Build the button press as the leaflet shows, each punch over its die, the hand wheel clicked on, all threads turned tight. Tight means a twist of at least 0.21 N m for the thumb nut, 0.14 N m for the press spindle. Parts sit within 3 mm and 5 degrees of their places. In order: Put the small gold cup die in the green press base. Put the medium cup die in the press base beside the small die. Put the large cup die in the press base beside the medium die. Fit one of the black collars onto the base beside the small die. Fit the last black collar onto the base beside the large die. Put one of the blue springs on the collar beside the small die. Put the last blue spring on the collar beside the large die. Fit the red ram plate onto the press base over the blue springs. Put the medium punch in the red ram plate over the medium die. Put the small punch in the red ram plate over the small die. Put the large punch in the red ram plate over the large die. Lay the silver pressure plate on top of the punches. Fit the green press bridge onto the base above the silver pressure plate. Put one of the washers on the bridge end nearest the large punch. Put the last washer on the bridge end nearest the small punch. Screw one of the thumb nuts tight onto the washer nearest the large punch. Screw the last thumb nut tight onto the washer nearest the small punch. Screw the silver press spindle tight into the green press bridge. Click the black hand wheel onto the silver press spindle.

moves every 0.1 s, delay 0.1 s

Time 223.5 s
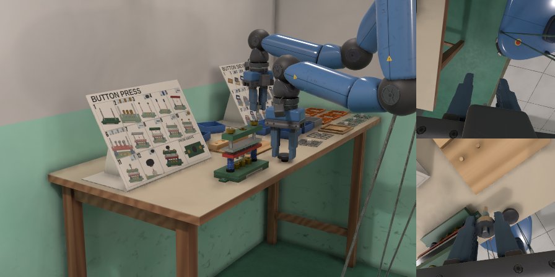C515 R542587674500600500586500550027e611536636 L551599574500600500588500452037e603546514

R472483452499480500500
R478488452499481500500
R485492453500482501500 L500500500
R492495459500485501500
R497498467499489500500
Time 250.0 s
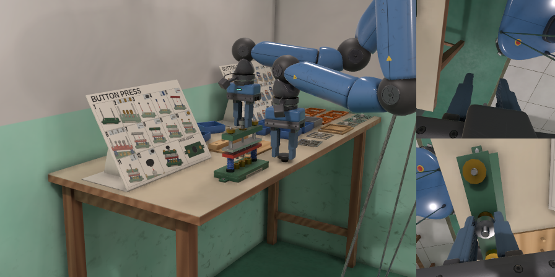C515 R527592633500600500425500566027e606535622 L551599574500600500588500452037e603546514

R500500500500554500510
R500500500500534500509
R500500500500512500500
hold
hold
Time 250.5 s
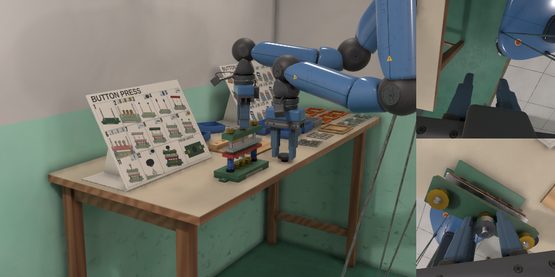C515 R527592633500600500491500600037e606535622 L551599574500600500588500452037e603546514

hold
hold
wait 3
R500500500500478500500
R500500500500456500500
R500499500500448500500
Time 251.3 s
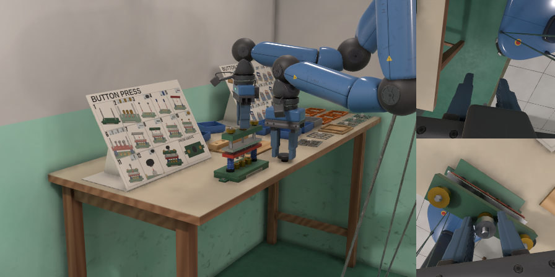C515 R527592633500600500477500597036e606535622 L551599574500600500588500452037e603546514

R500499500500448500500
R500500500500448500500
R500500500500448500500
R501500500500448500500
R501500500500448500500
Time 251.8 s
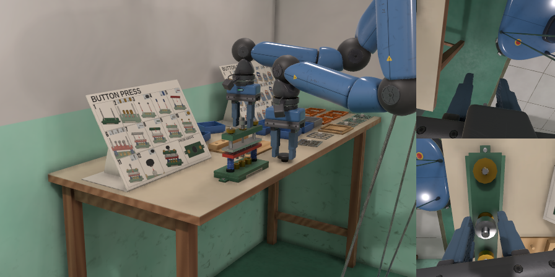C515 R527592633500600500405500533036e606535622 L551599574500600500588500452037e603546514

R500500500500447500500
R500499500500448500500
R500499500500448500500
R500500500500448500500
R500500500500448500500
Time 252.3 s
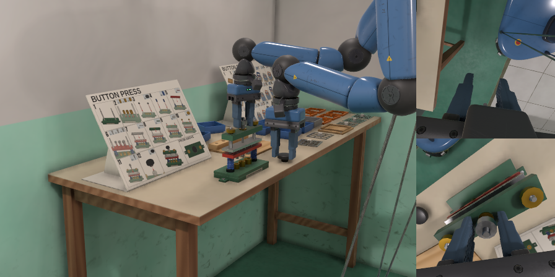C515 R527592633500600500422500437036e607535622 L551599574500600500588500452037e603546514

R500500500500448500500
R500500500500447500500
R500500500500447500500
R500499500500448500500
R500499500501448500500
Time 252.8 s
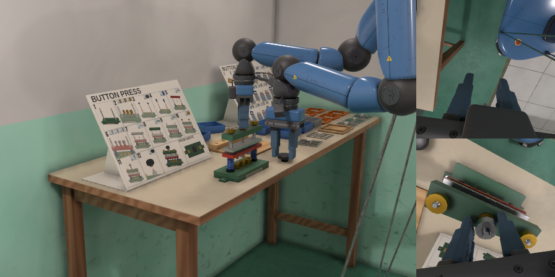C515 R527592633500600500512500401036e607535622 L551599574500600500588500452037e603546514

R500500500501448500500
R501500499500451500481
R501500500500470500500
R500500500500489500500
hold
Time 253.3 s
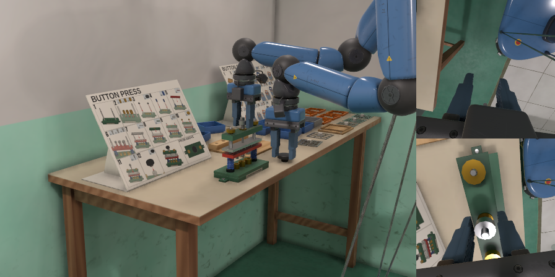C515 R527592633500600500583500445036e607535622 L551599574500600500588500452037e603546514

hold
hold
hold
hold
hold
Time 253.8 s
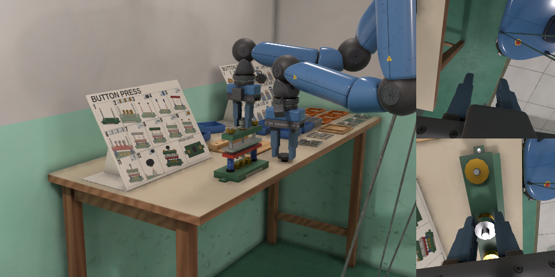C515 R527592633500600500585500447027e607535622 L551599574500600500588500452037e603546514

hold
R501499500500522500500
R501499500500545500500
R501499500500552500500
R501499500500552500500
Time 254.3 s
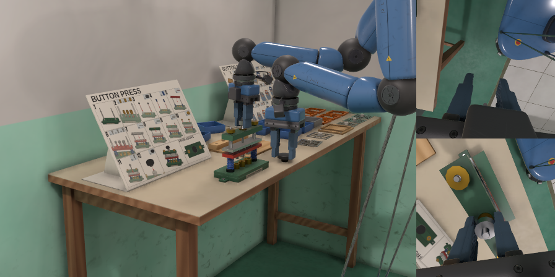C515 R527592633500600500554500416027e607535622 L551599574500600500588500452037e603546514

R501499500500552500500
R501499500500553500500
R501499500500553500500
R501499500500552500500
R501498500500552500500
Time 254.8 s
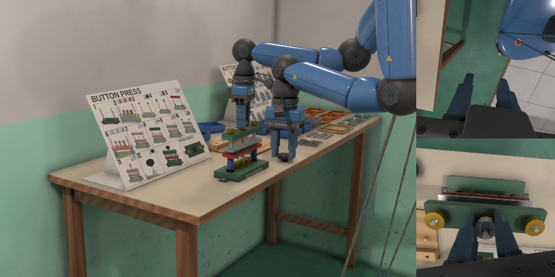C515 R527592633500600500457500410027e607535622 L551599574500600500588500452037e603546514

R501498500500552500500
R501498500500553500500
R501498500500553500500
R501498501500553500500
R501498501500551500500
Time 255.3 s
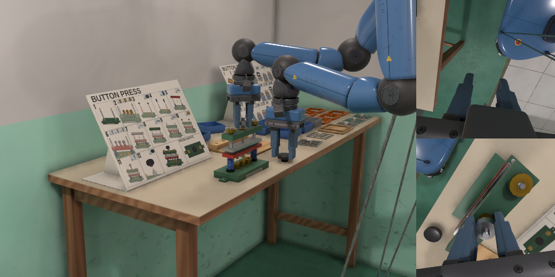C515 R527592633500600500401500487028e606535622 L551599574500600500588500452037e603546514

R501499501500539500500
R501500500500492500500
R501500500500478500500
hold
hold
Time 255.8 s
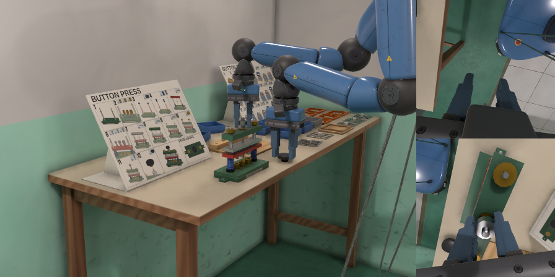C515 R527592633500600500400500509027e606535622 L551599574500600500588500452037e603546514

hold
R501499500500508500500
R501499500500517500500
R501499500500520500500
R501499500500520500500
R501499500500516500500
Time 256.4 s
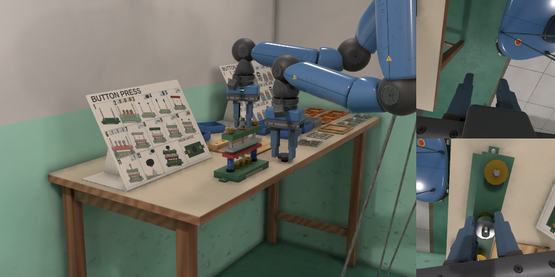C515 R527592633500600500404500528027e606535622 L551599574500600500588500452037e603546514

R501499500500494500500
hold
hold
hold
hold
R501499500500511500500
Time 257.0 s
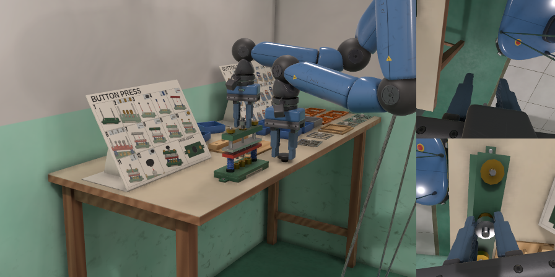C515 R527592633500600500405500531027e607535622 L551599574500600500588500452037e603546514

R502499500500522500500
R502499500500527500500
R502499500500526500500
R502499500500517500500
hold
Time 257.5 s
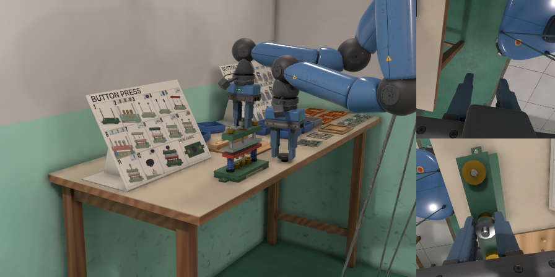C515 R527592633500600500421500561028e607535622 L551599574500600500588500452037e603546514

hold
R501499499500501499510
hold
hold
hold
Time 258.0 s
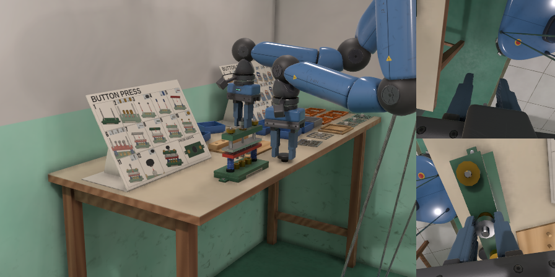C515 R527592633500600500425500566027e606535622 L551599574500600500588500452037e603546514

hold
hold
R500499501
R500493501
R500486500
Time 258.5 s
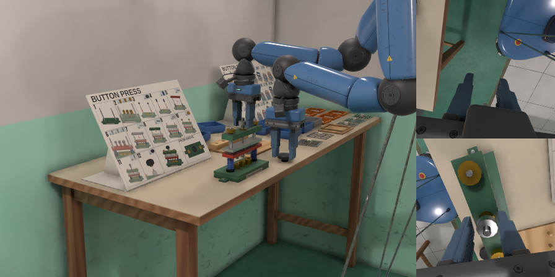C515 R527592633500600500425500566037e606535622 L551599574500600500588500452037e603546514

R500481500
R502479501
R507488507
R512501515500499500537
R518514525500497500500
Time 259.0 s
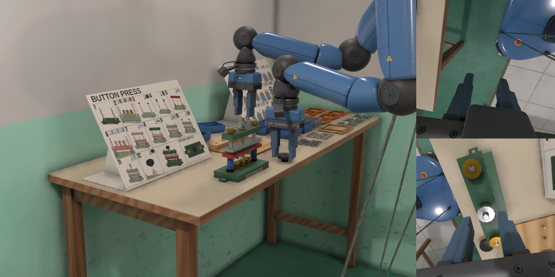C515 R529583634500600500425500566037e607535623 L551599574500600500588500452037e603546514

R524523533501497500500
R527529536501496499500
R527533536500495499500
R531535531500495500500
R535534525500494501500
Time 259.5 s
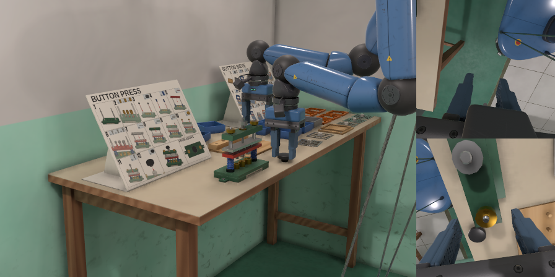C515 R541596652501600500420501561074e617540627 L551599574500600500588500452037e603546514

R537533519500492501500
R536532515500492500500
R531527511501494500500
R524521508501495500500
R516514506500497500500
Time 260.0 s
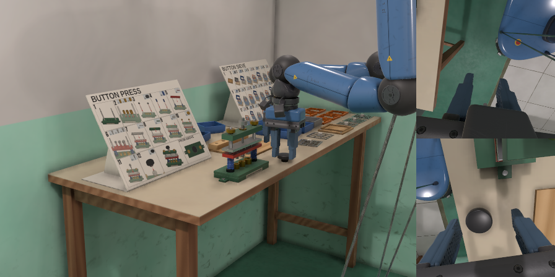C515 R560614662500600500413500550074e631544626 L551599574500600500588500452037e603546514

R509508503500498500500
R504504501
hold
hold
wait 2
R500504501
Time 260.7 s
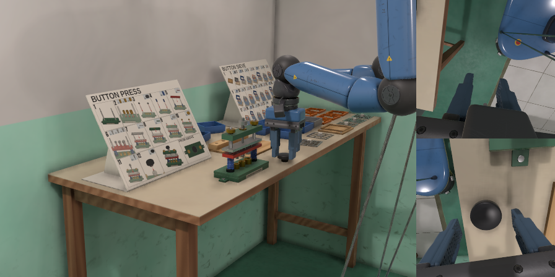C515 R565619664500600500411500546074e634545626 L551599574500600500588500452037e603546514

R500509502
R500513502
R500514501
R500511500
R500506500500501500467
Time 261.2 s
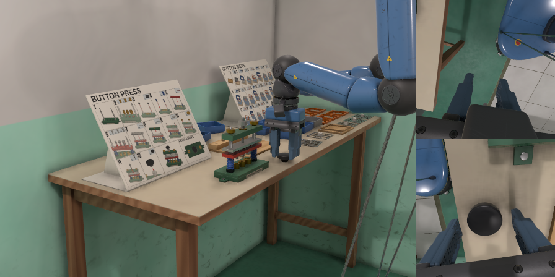C515 R565624665500600500411500546074e633545627 L551599574500600500588500452037e603546514

hold
R500500499
hold
R500500500
hold
